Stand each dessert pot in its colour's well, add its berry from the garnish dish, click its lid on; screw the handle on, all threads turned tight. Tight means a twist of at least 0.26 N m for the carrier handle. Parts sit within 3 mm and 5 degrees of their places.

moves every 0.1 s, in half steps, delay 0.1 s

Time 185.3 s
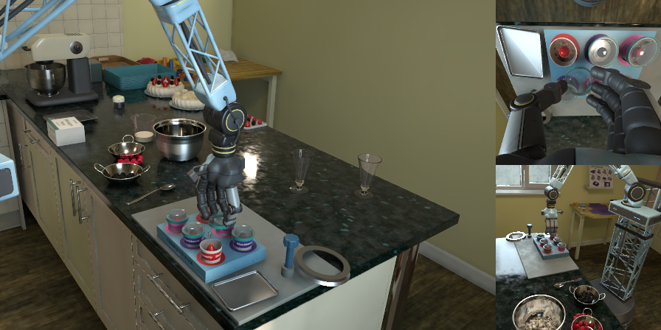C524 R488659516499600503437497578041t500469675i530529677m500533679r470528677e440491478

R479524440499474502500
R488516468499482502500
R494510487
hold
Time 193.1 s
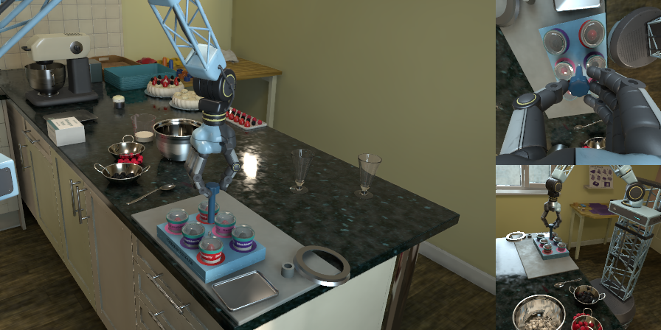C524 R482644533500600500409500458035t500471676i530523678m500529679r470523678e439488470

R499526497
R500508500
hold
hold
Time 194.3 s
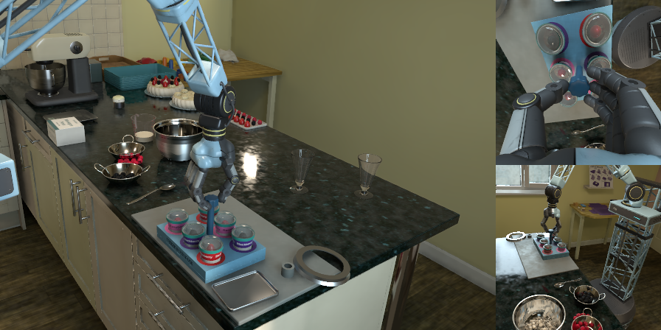C524 R483652533499600501409499458035t500471676i530523678m500529679r470523678e443493472

hold
hold
R500504500
R500510500501508498500
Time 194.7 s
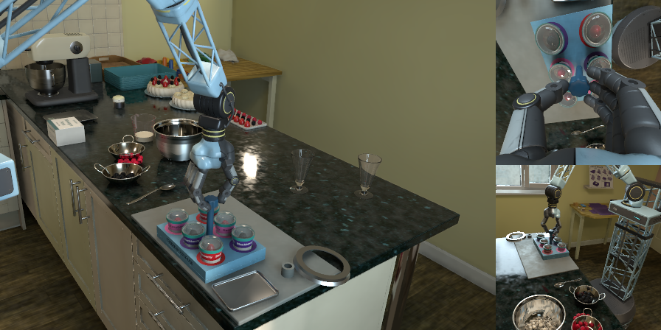C524 R483652533499600501409499458035t500471676i530523678m500529679r470523678e443493472

R500508500501544498500
R502504501500584500500
R502504501500606500500
R502502501500610500500t500504499
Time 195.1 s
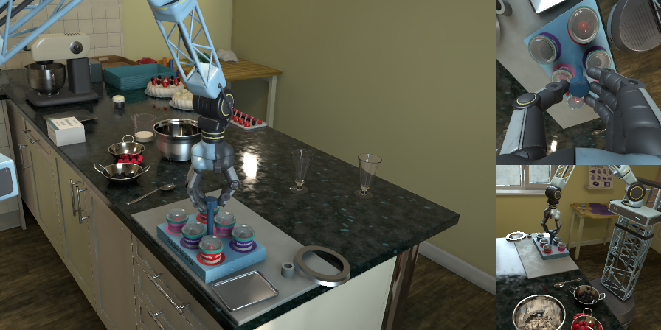C524 R483653533500600501400500505035t500472676i530523678m500530678r470523678e440491479

R501502498500610500500
R501502498498610499500i500499500m500490498
R500502500498610499500m500491498
R500502500500612500500t500505499
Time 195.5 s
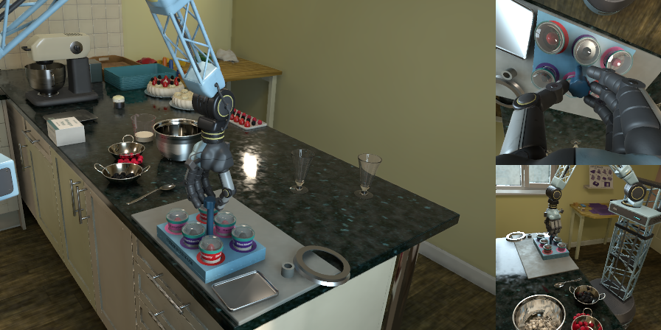C524 R483653533500600500433500574035t500472676i530522678m500530678r470523678e435488490

R501502498500612500500
R501502498500610500500
R500502500498610499500
R500502500498610499500t500504499i500501500m500492499
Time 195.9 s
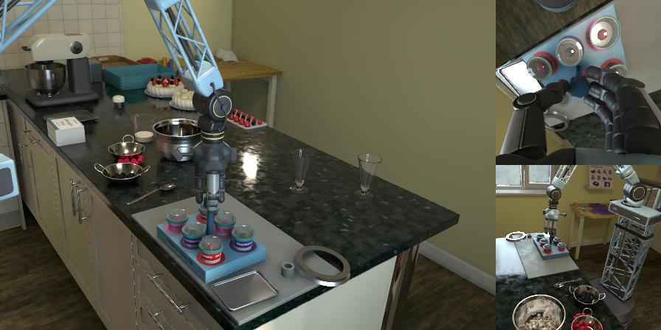C524 R483653533500600500505500600035t500472676i530522678m500530678r470523678e429486500

R500502500498610499500t500503499
R500502500500610500500
R498502499500610500500m500493498
R498502499498610499500t500505499m500492498
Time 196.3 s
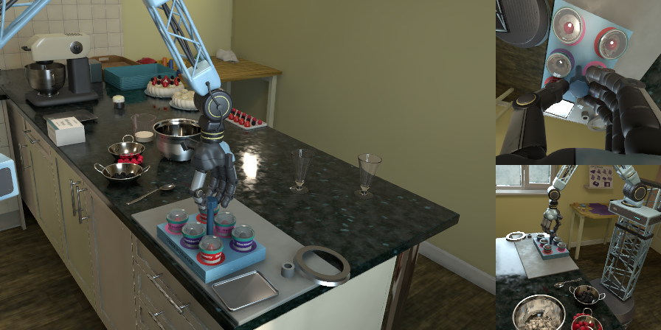C524 R483653533500600500574500567035t500471676i530523678m500529679r470523678e424487509

R498502499498610499500
R497502501498610499500t500506499i500499500m500491498r500499500
R498502499500610500500t500506498
R497502501498610499500m500492498
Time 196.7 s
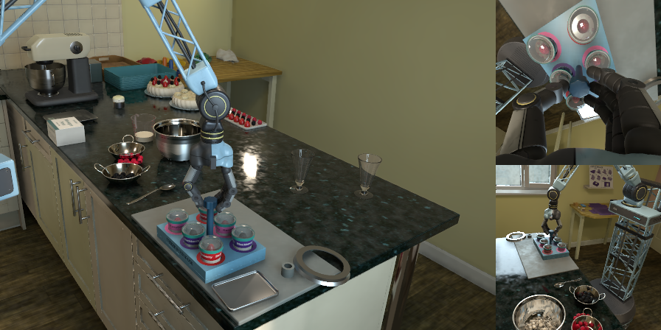C524 R482653533500600500600500495035t500471676i530522678m500529679r470522678e418488520

R497502501498610499500e466518560
R497502501498608499500t500505499m500493498r500501500
R499502502500608500500t500504499i500501500
R499502502500610500500m500492498
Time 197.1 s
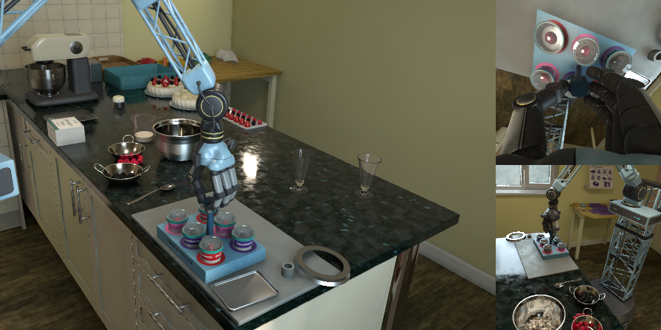C524 R482653533499600500567500426035t500471676i530522678m500530679r470522678e412492531

R499502502498608499500t500505499m500491498
R497502501498606499500t500507498i500499499m500490498r500499499
R497502501498602499500i500498499r500498499
R500502500500600500500
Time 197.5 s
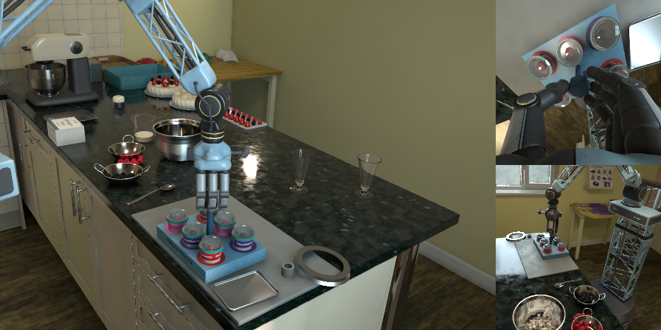C524 R482653534499600500498500400035t500472676i530522677m500529679r470522677e406497541

R498502499500600500500t500508498
R497502501500600500500
R497502501498578499500e476528538
R497502501498540499500t500507498
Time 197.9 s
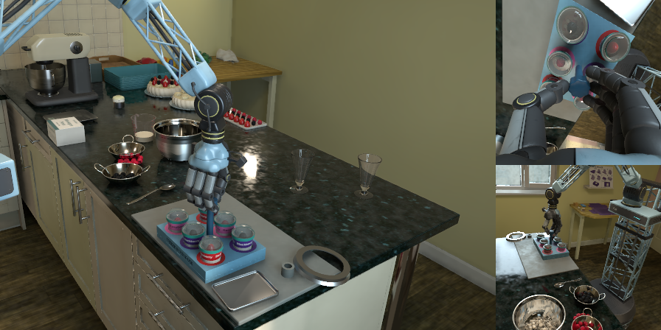C524 R483653534500600500437500423034t500472676i530521677m500529679r470521677e401503549

hold
hold
Rt500505499m500492498
R498502499500496500500t500502500m500497500
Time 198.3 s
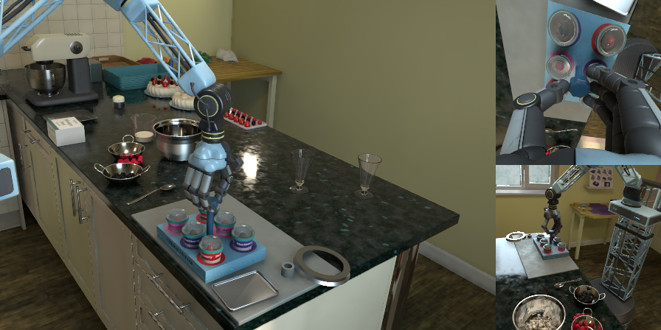C524 R483653534500600500433500426034t500472676i530521677m500530679r470521677e401503550

Rt500499500m500501500
Ri500501500r500501500
R497502501t500499500i500502500m500501500r500502500
R498500499500492500500t500499500m500501500
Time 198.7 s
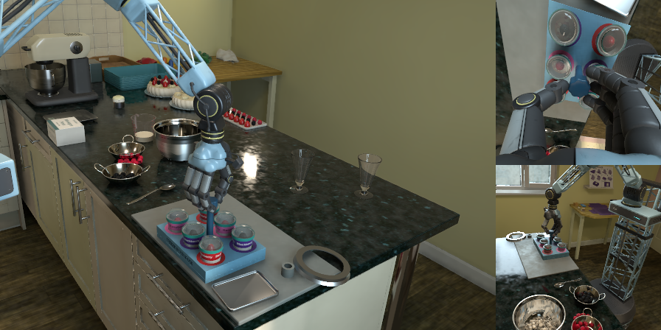C524 R483654534500600500434500425038t500470676i530522677m500531679r470522677e401503550

R498498499502460501500t500497500i500504500m500503500r500504500
R501498498501424503500t500493500i500509501m500506500r500509501
R503498499500404500500t500490499i500511501m500506499r500511501
R502498501500400500500t500494499i500510501m500503499r500509501
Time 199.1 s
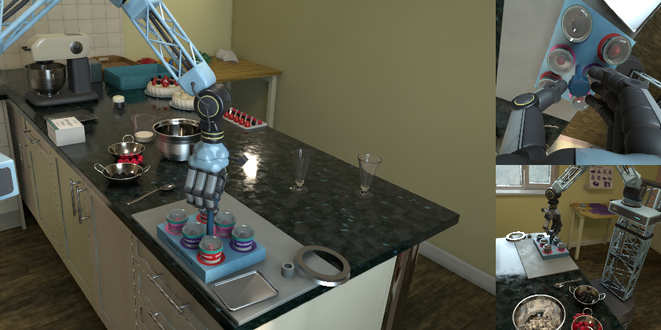C524 R483653534499600500472500404048t500465676i530529677m500536679r470529677e404499544

R497498501500398500500m500500499r500506501e522474461
R500496500500396500500
R500498500501396503500t500501500m500499500
R502498501501394503500r500501500
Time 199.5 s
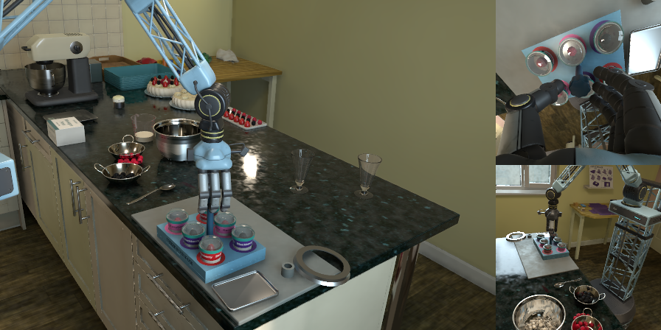C524 R482653534500600500544500410051t500462675i530535678m500536678r470535678e409494536

R500498500500392500500
R500498500500390500500
R498498499502390501500
R502498501502390501500
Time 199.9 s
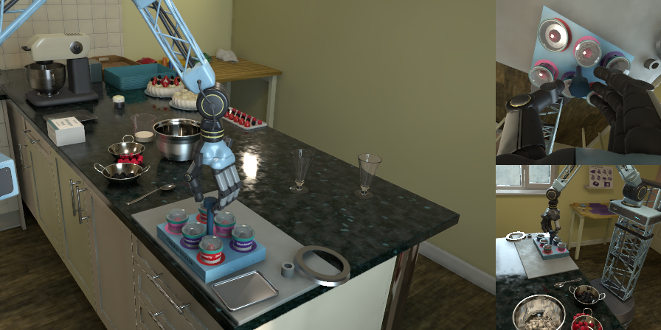C524 R482653534500600499595500468050t500462675i530535678m500536678r470535678e415489525

R503498499500392500500
R500498500499392502500
R499498502499390502500
R501498498502390501500
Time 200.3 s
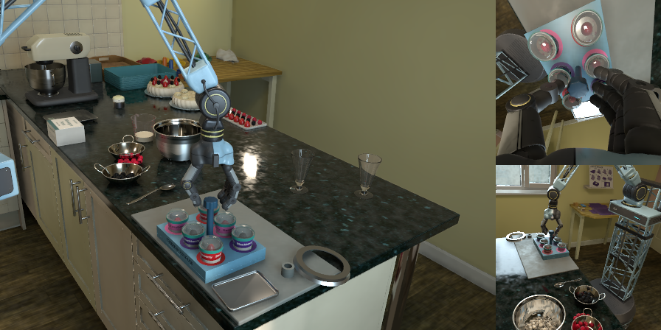C524 R483652534500600499590500544050t500462675i530535678m500536678r470535678e421487515

R501500498502392501500e525494452
R500498500500392500500
R499498502500390500500
R500498500499390502500
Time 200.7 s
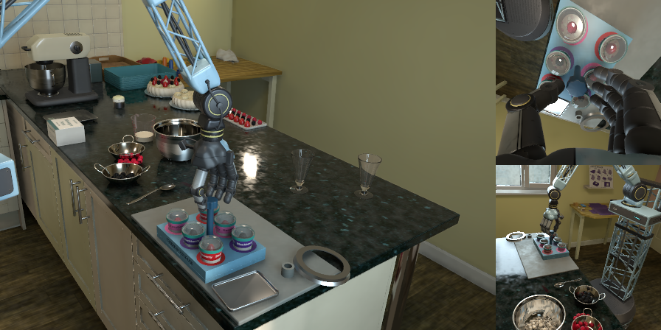C524 R482652534501600500533500595050t500462675i530535678m500536678r470535678e426486505

R501498496499392502500
R502500501500392500500
R499500502502390501500
R500498500502390501500
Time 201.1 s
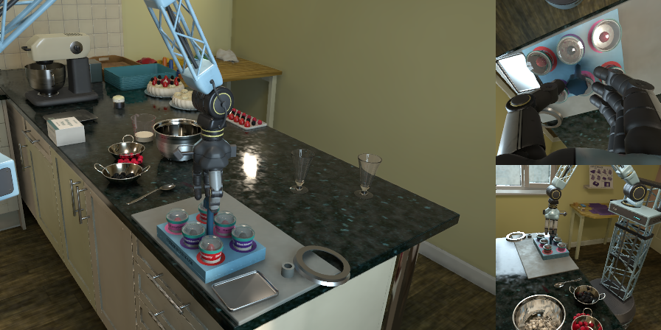C524 R483652534501600500456500590050t500463675i530535678m500536678r470535678e431486495

R503498499500392500500
R500500500499392502500
R499500502499392502500
R500498500500390500500
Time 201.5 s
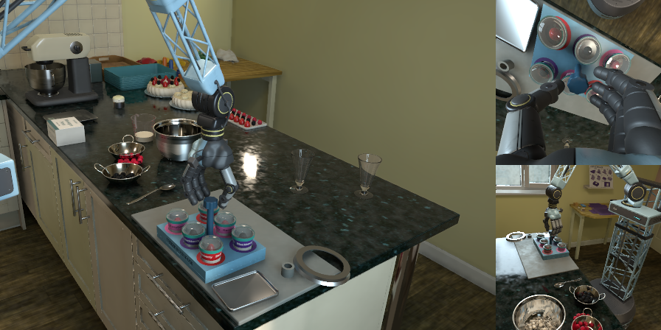C524 R483652534500600500406500533050t500462675i530535678m500536678r470535678e437489484

R501498498502390501500
R500500500500392500500
R502500501500416500500
R500500500500456500500
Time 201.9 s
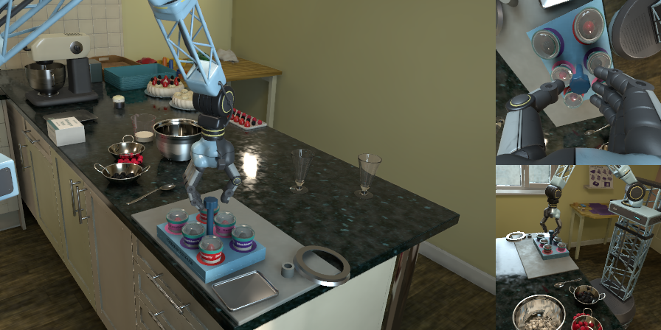C524 R483651534500600500408500462050t500462675i530535678m500536678r470535678e442492473

hold
hold
R500500500
Rt500503500i500497500m500497500r500496500
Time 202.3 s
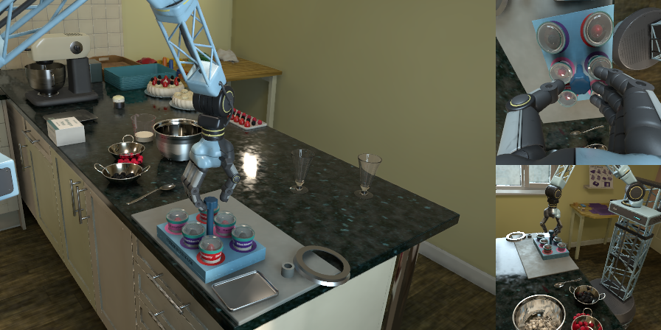C524 R483651534500600500410500457050t500462675i530535678m500536678r470535678e443493473

Rt500506500i500493500m500493500r500493500
Rt500509500i500490500m500490500r500490500
Rt500511500i500489500m500489500r500489500
Rt500511501i500489500m500501500r500489500
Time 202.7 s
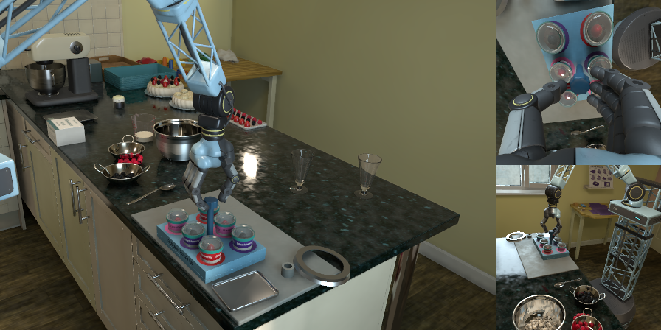C524 R483651534500600500410500457037t500470675i530526678m500531679r470526678e443493473

Rt500509500i500495500r500494500
Rt500498500i500496500r500495500
Rt500508496i500497498m500488497r500496498
Rt500518492i500491496m500481495r500491496
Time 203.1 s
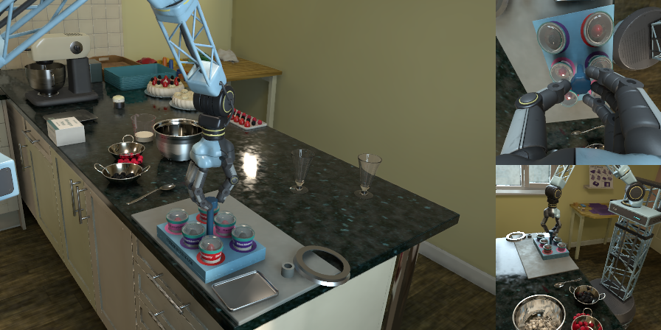C524 R483651534500600500410500457036t500473676i530520678m500533678r470519678e443493473

Rt500528487i500487495m500478494r500488494
R500504500t500527488i500490496r500490496
R498510499i500494498m500477494
R497512497500522500500t500525489i500498500m500475494
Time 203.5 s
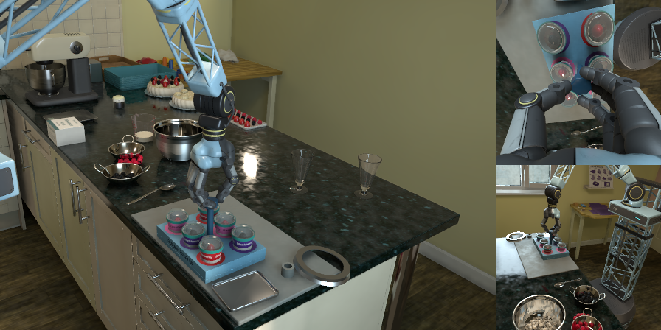C524 R483652534500600500410500457032t500477674i530510674m500533678r470508673e443493473

R497512497500560500500
R495512496500592500500
R495512496501604498500
R493512495501606498500
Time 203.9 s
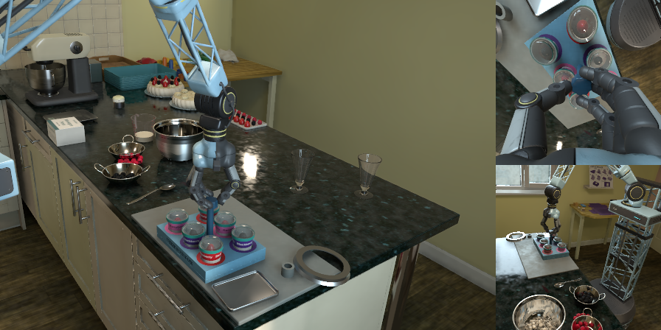C524 R484652533500600501401500510032t500477674i530510674m500533678r470507673e440490479

R492512497500606500500t500525489i500497499m500478495
R490512499500606500500
R490512499498606499500e469490565
R489512501498606499500e468492567
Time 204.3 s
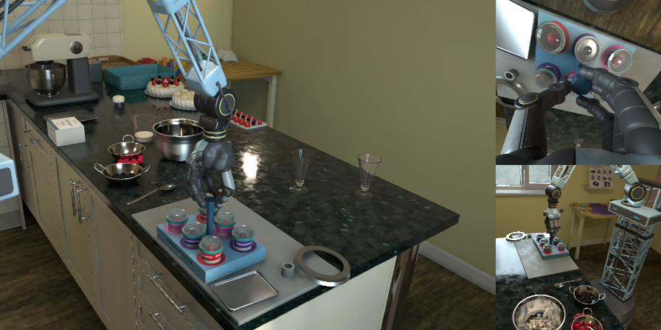C524 R484652532500600501434499575032t500478674i530509674m500533678r470507673e434487489

R489512502498606499500
R490512505500606500500
R489512507498606499500
R491512507498606499500
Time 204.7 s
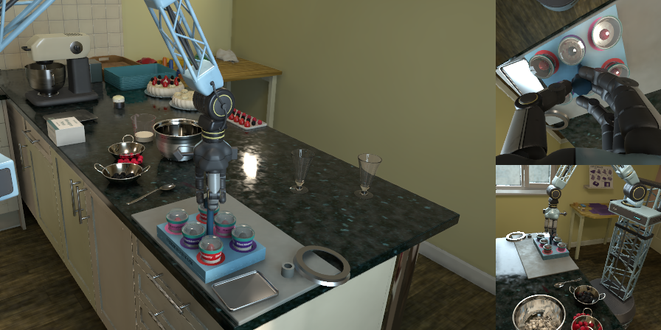C524 R483652531500600501502499600032t500478674i530509674m500533678r470507673e429486499

R490512509498606499500
R492512510498606499500
R494512511498604499500
R496512511499604502500
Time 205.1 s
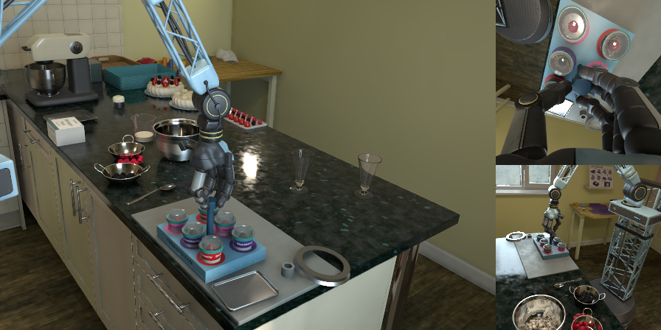C524 R482652532501600500569499572032t500478674i530509674m500533678r470507673e423486509

R498512512499606502500
R500512513498584499500
R500512511498544499500
hold
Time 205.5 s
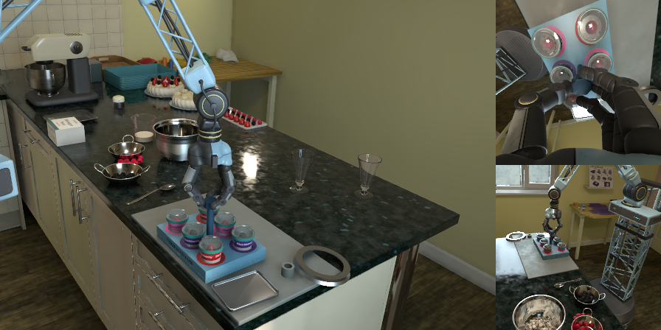C524 R481652532501600500597499524032t500478674i530509674m500533678r470507673e418487517

hold
R501512509499546502500
R500512511499592502500
R500512511499614502500
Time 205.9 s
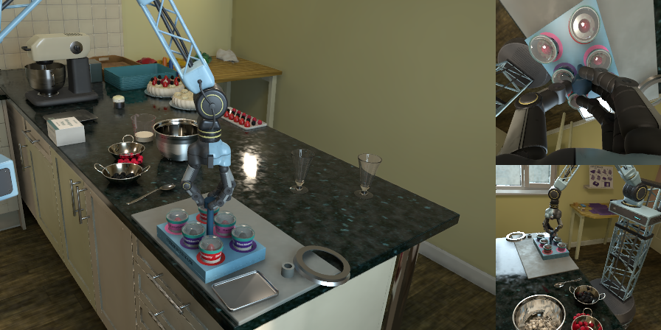C524 R481652533500600500600500493032t500478674i530509674m500534678r470507673e416488521

R502512511500614500500
R503512510500612500500
R504512508499610502500
R504512506499608502500e475534561
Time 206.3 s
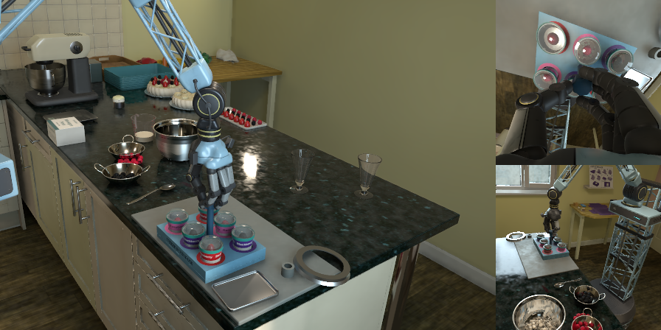C524 R481652534500600500565500424032t500479674i530510674m500535678r470507673e410491532

R505512504499604502500
R503510503500604500500
R504512501500604500500
R503510499500604500500
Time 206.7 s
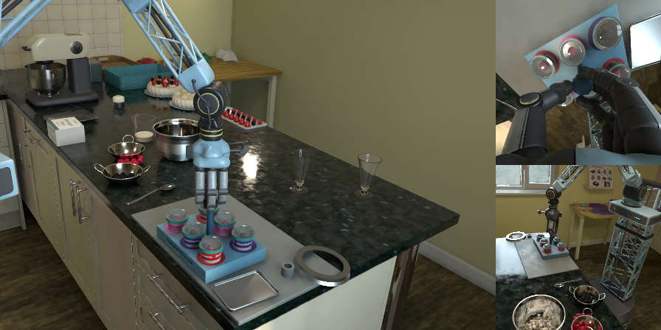C524 R482652535500600500498500400032t500479674i530510674m500535679r470507673e404497543

R501510498502602501500
R501512498502598501500
R497510497502572501500
R494510498500534500500
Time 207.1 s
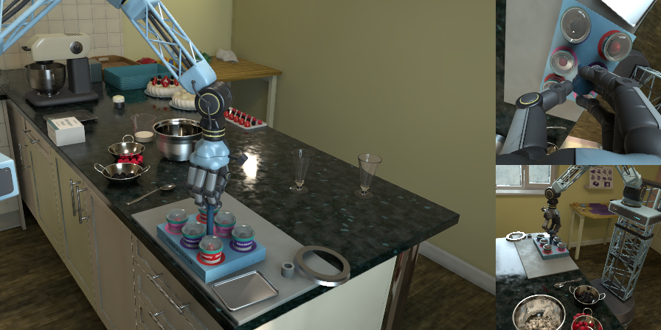C524 R483652535500600500439500421032t500479674i530510674m500535679r470507673e400503550

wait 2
Rt500520491m500479495
Rt500509496i500499499m500490498
R492510497502498501500t500499500i500501500m500500501
Rm500501500r500501500
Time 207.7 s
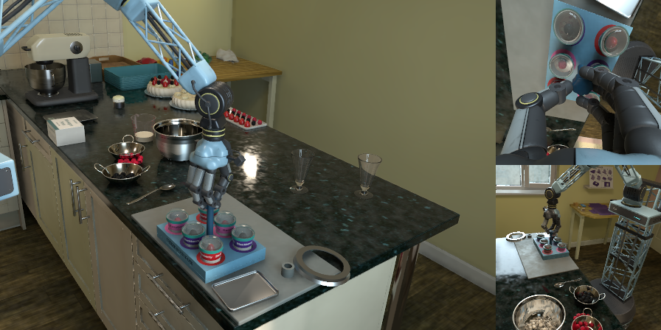C524 R483653535500600500436500423034t500478674i530510674m500535679r470507673e400503550

R494504500
R494498500499494502500t500501500i500503501m500501500r500502500
R494496500499462502500t500500499i500504501m500502500r500503500
R496498501501426503500t500495500i500511502m500505500r500509502e513480475
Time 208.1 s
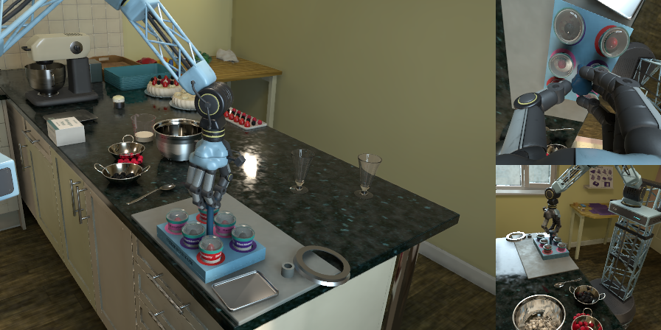C524 R483653535500600500445500417038t500476674i530511674m500537679r470508673e401502549

R496498499502406501500t500489501i500520503m500508500r500519504
R498500499500400500500t500484501i500525503m500507499r500522504
R500500500500398500500t500490501m500504499r500518503
R500500500500396500500t500495501i500509501m500500499r500511502
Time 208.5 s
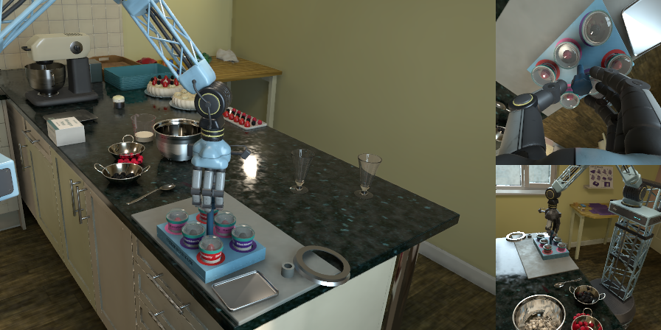C524 R482652535500600499511500401057t500463675i530534677m500544678r470529677e405497541

R501498498502394501500i500501501m500498500
R500498500501394503500r500503501
R500500500499394502500m500497500
R500500500500392500500m500497500
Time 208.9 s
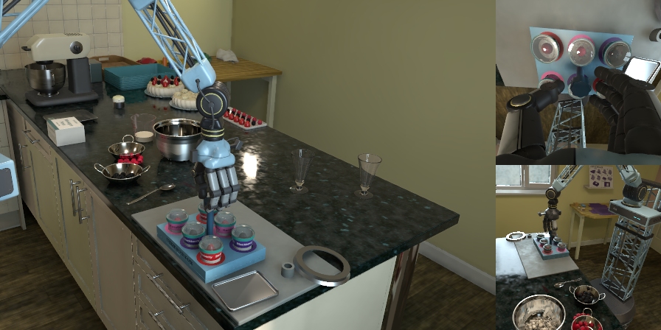C524 R483652535500600499576500435056t500462676i530536678m500542678r470534678e411492531

R498500499502390501500m500497500r500501500
R501498498502390501500m500497500
R501500498499390502500m500497500
R500500500499388502500m500496500
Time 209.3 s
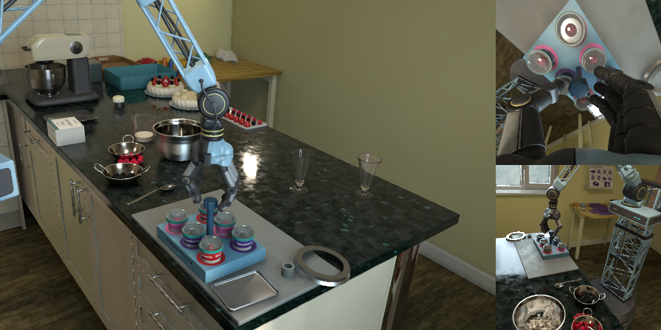C524 R483652534500600499600500508053t500462676i530536678m500539678r470535678e417488521

R500500500500384500500e528490450
R501498498502384501500
R501500498501384503500
R503500499499384502500
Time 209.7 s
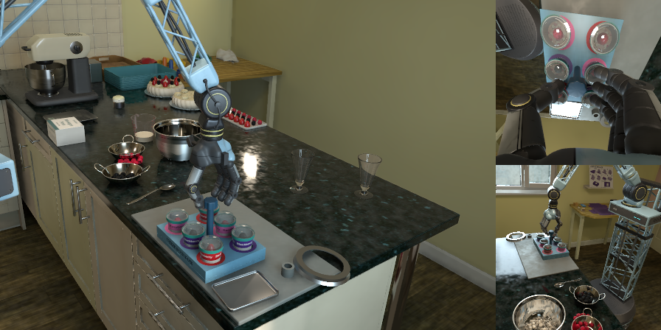C524 R483652534500600500561500579050t500462676i530536678m500536678r470535678e423486510

R501500498500384500500
R500498500502384501500
R500498500502384501500
R503500499500384500500
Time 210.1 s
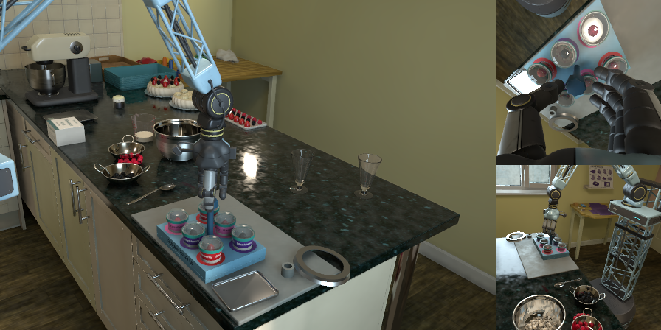C524 R483652534501600500482500598050t500462676i530536678m500536678r470535678e429486498

R500502500500384500500e528506450
R500500500499384502500
R501500498499384502500
R501500498502384501500
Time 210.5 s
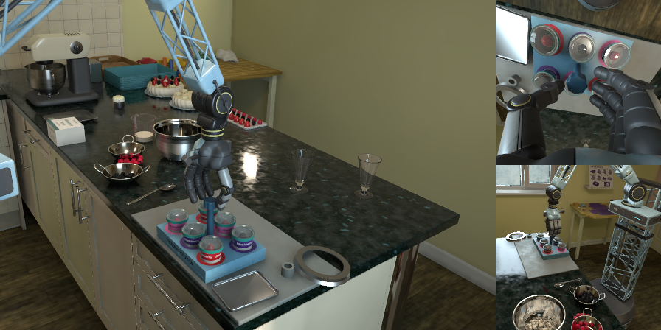C524 R483652534500600500415500553050t500462676i530536678m500536678r470535678e435488488

R500500500502386501500
R498500499500390500500
R500500500500394500500
R501500498500414500500
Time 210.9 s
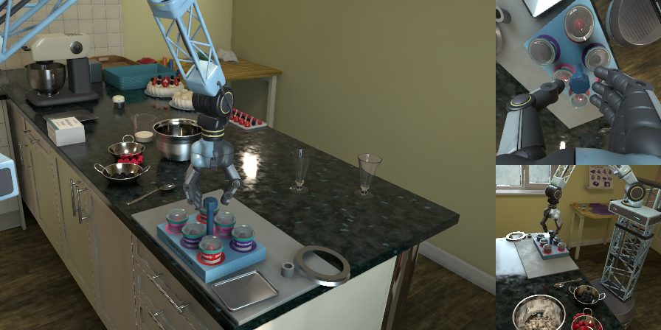C524 R483652534500600500403500476050t500462676i530536678m500536678r470535678e441491476

R503500499500454500500
R498500499500486500500
hold
hold
